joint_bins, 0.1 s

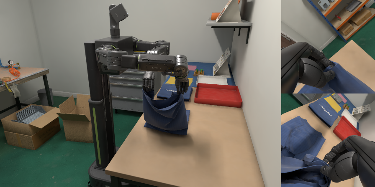R joints 101 56 -105 73 134 -77 -79, 541 -299 1089, 0 -1 -100, -1 100 -1, 1, tips 13 35 103, 18 49 105, 3 49 105, -11 42 102, -24 44 92. L joints 90 -14 -89 80 85 -50 6, 363 -299 1091, 0 -8 -100, -1 100 -8, 0, tips 14 -39 102, 18 -50 105, 3 -46 104, -11 -43 102, -24 -45 92. Torso joints 795. Base. Camera 680 -1328 1496, -30 88 -37, 95 31 -2

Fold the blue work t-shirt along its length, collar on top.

128 127 128 131 127 130 131 0 128 128 128 128 128 128 128 128 128 128 128 128 128 128 128 128 132 128 134 127 128 130 1 128 128 128 128 128 128 128 128 128 128 128 128 128 128 128 128 127 122 128
